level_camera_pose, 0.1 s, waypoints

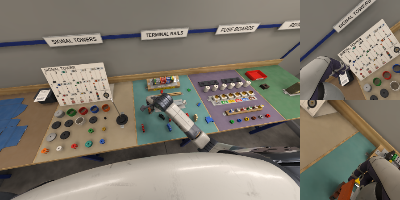R -2 594 359, -7 100 -3, -40 0 92, 29, tips 15 16 124, 15 76 125, 6 44 64, -9 40 57, -21 40 52. L -549 181 177, 0 100 0, 15 0 -99, 96, tips 15 12 123, 21 -106 124, 4 -106 125, -13 -107 122, -28 -104 102. Base. Head -9 54. Camera 702, 0 81 58, 100 0 0
R500648340493600497460500592029t500500500i500500500m500500500r500500500l500500500 L363545294500600500515500401096t500500500i500500500m500500500r500500500l500500500 B500500500 E500500

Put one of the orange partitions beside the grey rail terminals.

R511645347494600498468500595014t501512498i501489498m500501499r499501499 E501500
